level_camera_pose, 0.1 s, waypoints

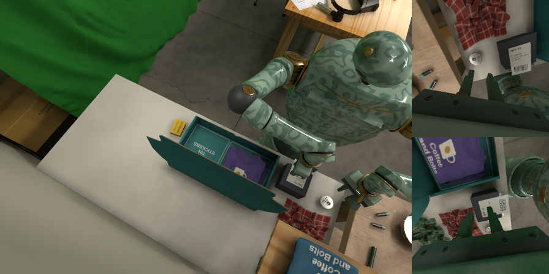R 365 880 245, -1 100 0, 49 0 87, 30. L 538 879 150, 0 100 0, -52 0 85, 28. Base. Camera 1864, 2 92 39, 100 -2 0
R591720311499600500549500587030 L635720288500600500448500585028 B500500500

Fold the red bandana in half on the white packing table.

R591720311500600500549500587030 L634720288500600500448500586028 B500512499
